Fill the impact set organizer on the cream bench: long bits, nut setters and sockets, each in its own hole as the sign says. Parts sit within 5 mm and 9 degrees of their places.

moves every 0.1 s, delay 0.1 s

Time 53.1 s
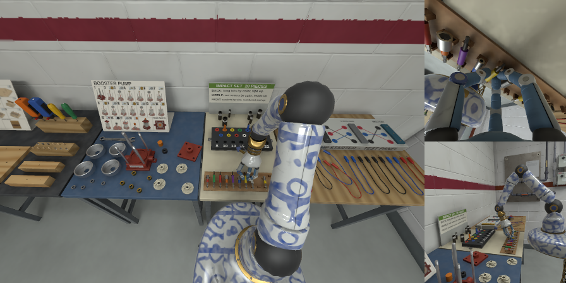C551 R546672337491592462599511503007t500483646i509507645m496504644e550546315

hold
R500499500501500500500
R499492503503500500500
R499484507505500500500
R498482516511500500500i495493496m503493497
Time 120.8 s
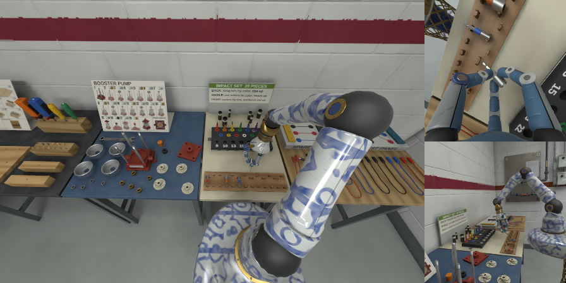C551 R552662356477596483509519598013t500487645i513506646m485506646e572546306

R500493530517509501500
R499494530517509499500
R499494529517510497500
R499494529516510496500
R499495528516509495500
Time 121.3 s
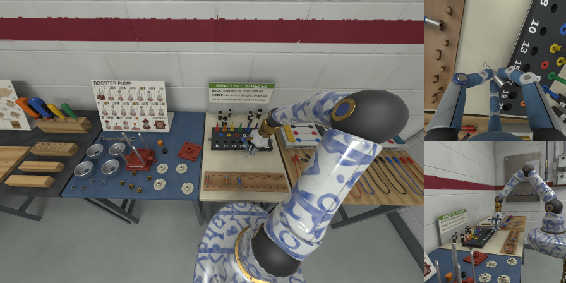C551 R552659371479597513524492597013t500487645i513506646m485506646e570543303

R498496528516509493500
R498497527515509491500
R498497526515509490500
R498498525515508490500
R497498524515507489500
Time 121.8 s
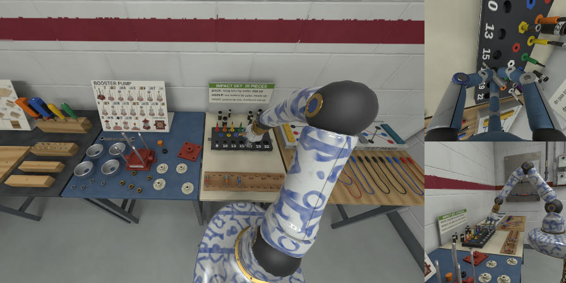C551 R552657387498591542536462585013t500487645i513506646m485506646e557540304

R497499523514506488500
R497500523513506488500
R498501522513506487500
R498502521513505486500
R497505516511504488500
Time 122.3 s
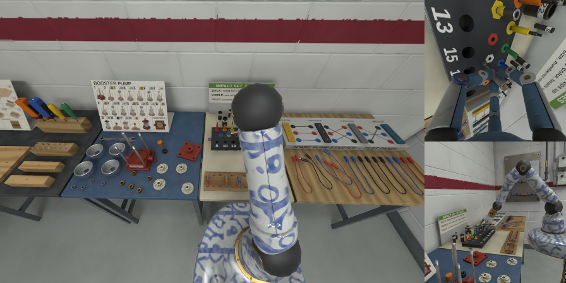C551 R552657400521576561533436569013t500487645i513506646m485506646e524545311

R498509510508502491500
R500507505505501494500
hold
hold
hold
